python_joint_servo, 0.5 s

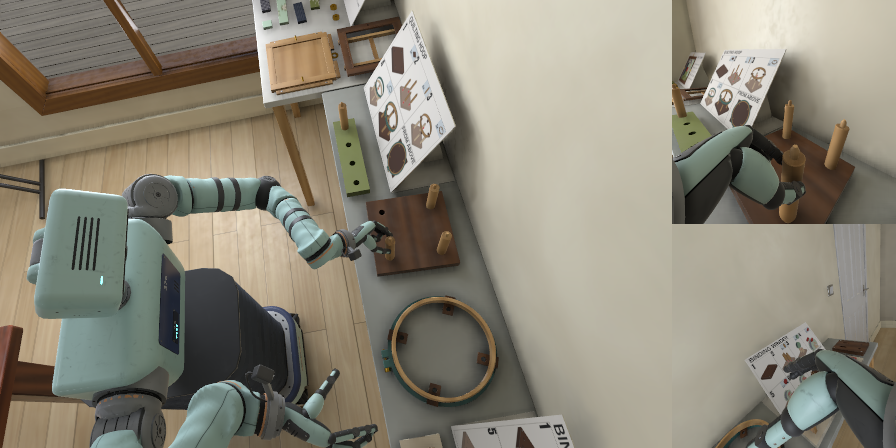R joints 6 132 30 139 -139 78 -30, 469 -249 1176, 78 39 -49, 43 -90 -3, 81, tips 13 -10 103, 18 89 104, 3 90 105. L joints 54 27 -40 107 133 122 -93, 606 102 931, 67 -34 -66, -45 -89 0, 11, tips 14 -22 104, 13 -53 105, 6 -38 53. Torso joints 204. Base. Camera 513 -273 1874, -3 44 -90, 98 -15 -10
right.servo_j([0.103, 2.305, 0.521, 2.427, -2.418, 1.363, -0.518])
right.gripper.move(0.081)
right.move_thumb(0.013, -0.010, 0.103)
right.move_index(0.018, 0.089, 0.104)
right.move_middle(0.003, 0.090, 0.105)
left.servo_j([0.941, 0.466, -0.699, 1.861, 2.313, 2.129, -1.627])
left.gripper.move(0.011)
left.move_thumb(0.014, -0.022, 0.104)
left.move_index(0.013, -0.053, 0.105)
left.move_middle(0.006, -0.038, 0.053)
torso.move(0.204)
base.move(0.000, 0.000, 0.000)

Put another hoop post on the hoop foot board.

left.servo_j([0.938, 0.455, -0.715, 1.839, 2.301, 2.120, -1.625])
left.gripper.move(0.000)
left.move_thumb(0.015, -0.034, 0.101)
left.move_index(0.015, -0.040, 0.101)
